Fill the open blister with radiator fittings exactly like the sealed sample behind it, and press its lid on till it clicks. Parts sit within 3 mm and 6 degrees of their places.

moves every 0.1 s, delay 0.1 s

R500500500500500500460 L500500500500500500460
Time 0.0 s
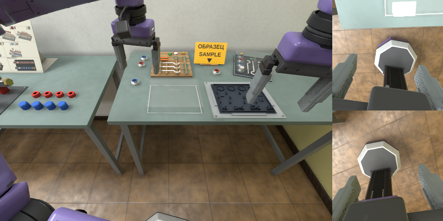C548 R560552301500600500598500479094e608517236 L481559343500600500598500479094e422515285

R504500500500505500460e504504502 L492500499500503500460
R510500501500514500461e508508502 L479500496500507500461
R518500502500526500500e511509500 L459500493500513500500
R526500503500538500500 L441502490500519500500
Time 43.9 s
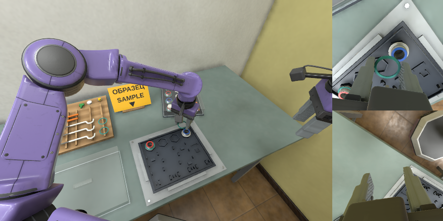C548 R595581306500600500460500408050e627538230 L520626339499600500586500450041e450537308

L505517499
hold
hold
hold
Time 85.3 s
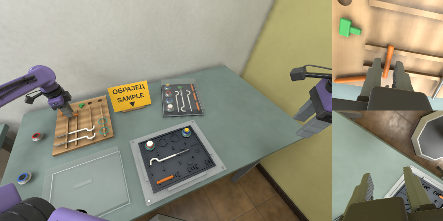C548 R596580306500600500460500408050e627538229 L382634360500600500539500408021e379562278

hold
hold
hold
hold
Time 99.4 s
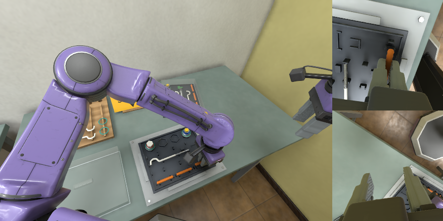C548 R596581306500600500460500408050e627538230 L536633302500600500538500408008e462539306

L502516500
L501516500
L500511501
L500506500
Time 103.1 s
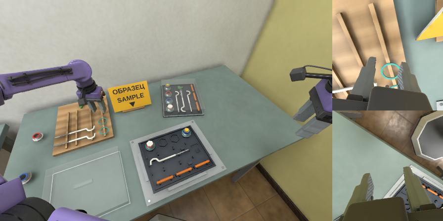C548 R596581306500600500460500408050e627538230 L417628364501600500600499499037e390548288

L425502539501479501500
L439505531501483501500
L455506523501488501500
L474505514501493501500
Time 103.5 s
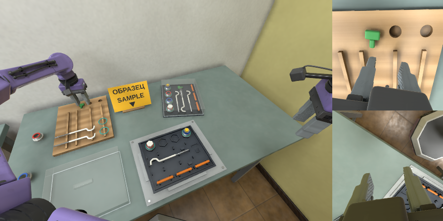C548 R596581306500600500460500408050e627538229 L393628375501600499598499521037e394552294

hold
hold
hold
hold
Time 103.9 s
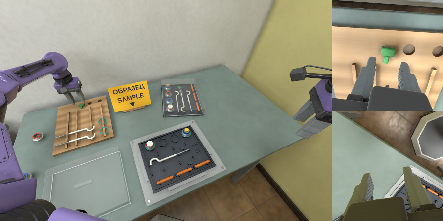C548 R596581306500600500460500408050e627538229 L387630379501600500596499527037e397555298

hold
L499510500
L498520500500501501500
L498527500
L499526500
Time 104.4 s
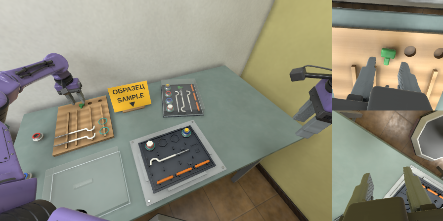C548 R596581306500600500460500408050e627538230 L386632379500600500596500527037e397556298

L499518500
hold
L500503500
hold
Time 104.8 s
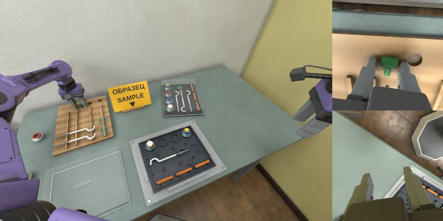C548 R596581306500600500460500408050e627538229 L386639379499600500596501527037e398559299

hold
hold
L500500500500500500479
hold
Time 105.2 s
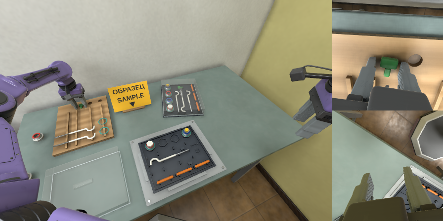C548 R596581306500600500460500408050e627538229 L386639379499600500596500527035e398559299

hold
hold
L500493499
L501482499
L511472495
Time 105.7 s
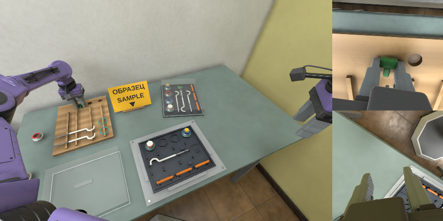C548 R596581306500600500460500408050e627538229 L386638379499600500596501527025e398558299

L527467489500499500500e489479484
L546471481
L562480474500498500500
L572490470
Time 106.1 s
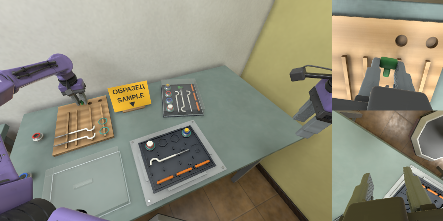C548 R596581306500600500460500408050e627538230 L395629375499600501596501527025e395552295

L578496467499498499500e500478489
L579499466499498499500e505480494
L580500466499498499500e510481499
L580500466499498499500e516479503
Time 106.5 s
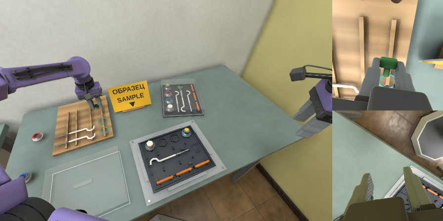C548 R596581306500600500460500408050e627538230 L419627366499600501596501529025e394545290

L581500466499498499500e522478507
L580500466e528478510
L580500466499498499500e533479512
L580501466e538480513
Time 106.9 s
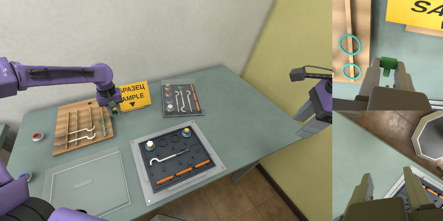C548 R596581306500600500460500408050e627538230 L444627356499600500595501531025e400538292

L581501465500498499500e543481514
L581501465500498499500e547482514
L581500465500498499500e551484513
L581500466500498499500e555487512
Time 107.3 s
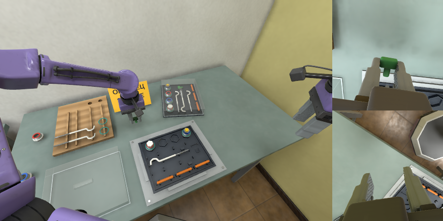C548 R596581306500600500460500408050e627538230 L470627345499600501594500533025e413531296

L581501466499498499500e558490510
L581501466499498499500e561493508
L581501465499498499500e562495505
L581501465500498499500e563498503
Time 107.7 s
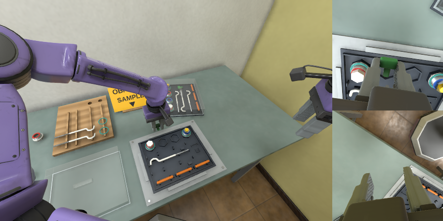C548 R596581306500600500460500408050e627538230 L495627335499600500593501536025e431527300

L581501465500498499500e564502500
L579505466e564507498
L575512468499498499500e562513497
L562519473e554517497
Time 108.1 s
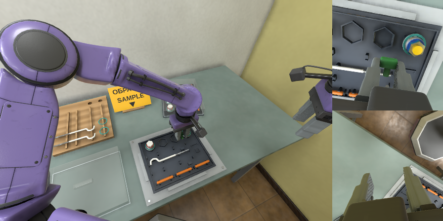C548 R596581306500600500460500408050e627538230 L520628325499600500593501537025e451527301

L543524481e540518499
L524521489e524514501
L511514495
hold
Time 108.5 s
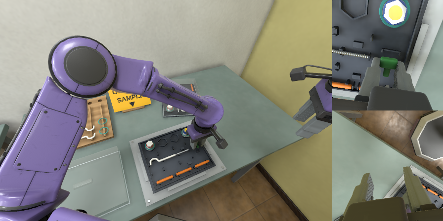C548 R595581306500600500460500408050e627538230 L533634320499600500592501538025e466532300

hold
L501501499
hold
hold
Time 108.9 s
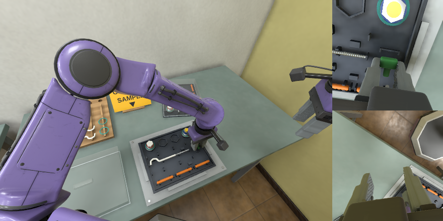C548 R596581306500600500460500408050e627538230 L534635319500600500592500538025e467533300

hold
L500505500
L500511500
L500514500
L499514500
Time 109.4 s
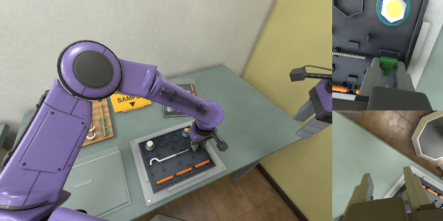C548 R596581306500600500460500408050e627538230 L534637319500600499592500538025e468534301

L500509500
L500505500
hold
hold
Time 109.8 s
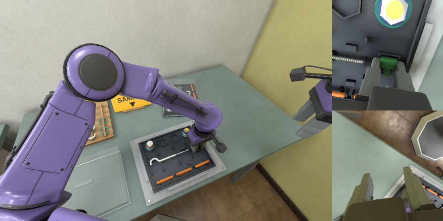C548 R596581306500600500460500408050e627538230 L534640320500600500592500538025e469535301

hold
L500496500
L500489500
L500488500
hold
